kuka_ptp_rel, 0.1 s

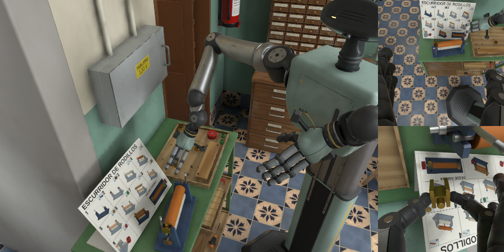R joints 58 85 -91 124 -36 -38 63, 453 -414 205, 49 -9 -87, 61 75 26, 22, tips 0 -22 144, 23 79 145, 0 18 146, -23 79 145. L joints 103 62 -54 142 -71 17 -143, 414 88 621, 40 -61 -68, -85 -53 -2, 126, tips 0 76 145, 23 -74 147, 0 -74 147, -23 -74 147. Torso joints 940. Base. Camera 890 467 1195, -39 -67 -63, -85 53 -3

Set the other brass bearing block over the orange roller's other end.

R: PTP_REL {A1 3.94, A2 -6.46, A3 -1.08, A4 -3.65, A5 -9.28, A6 3.28, A7 7.31}
R: GRIP(7.5)
L: PTP_REL {A1 0.00, A2 0.05, A3 0.04, A4 0.06, A5 0.02, A6 0.03, A7 0.03}
